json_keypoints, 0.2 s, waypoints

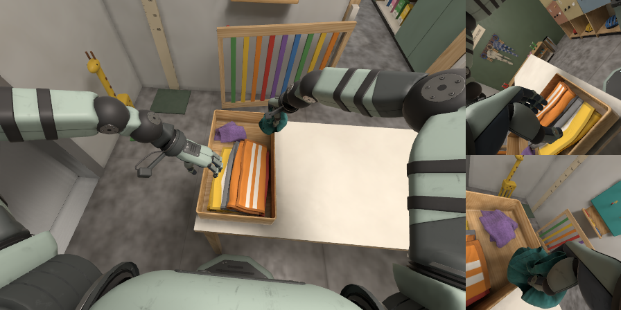R 619 -90 131, -9 -3 -100, 93 35 -9, 9, tips 13 20 105, 18 42 105, 3 42 106, -11 40 102. L 376 106 176, 1 -7 -100, 3 100 -7, 46, tips 13 -10 105, 17 -69 105, 3 -69 105, -10 -69 102. Base. Head 5 58. Camera 124 7 686, 52 5 -85, 9 -100 0
{"right": {"points": [630.1, -87.2, 250.4, 605.8, -95.4, 132.3, 633.0, -85.3, 129.6], "thumb": [13.4, 20.2, 104.7], "index": [17.7, 41.6, 105.3], "middle": [3.2, 42.1, 105.6], "ring": [-11.0, 40.0, 102.5]}, "left": {"points": [374.0, 114.7, 295.2, 376.5, 139.1, 173.2, 374.6, 73.2, 177.9], "thumb": [12.8, -10.0, 104.7], "index": [17.5, -68.6, 105.5], "middle": [3.1, -68.8, 105.4], "ring": [-10.2, -69.2, 101.9]}, "base": [0.0, 0.0, 0.000], "head": [0.087, 1.013]}

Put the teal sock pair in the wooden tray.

{"right": {"points": [637.3, -63.9, 243.6, 617.1, -70.6, 125.1, 636.3, -63.5, 123.2], "thumb": [14.1, 37.6, 100.1], "index": [16.7, 32.5, 101.6], "middle": [3.7, 37.5, 103.4], "ring": [-10.5, 38.4, 101.8]}, "left": {"points": [374.5, 114.9, 295.0, 376.9, 139.5, 173.0, 375.1, 73.2, 177.7], "thumb": [12.9, -9.7, 105.0], "index": [17.9, -68.9, 105.5], "middle": [3.2, -68.9, 105.4], "ring": [-10.1, -69.0, 101.7]}, "base": [0.0, 0.0, 0.001]}
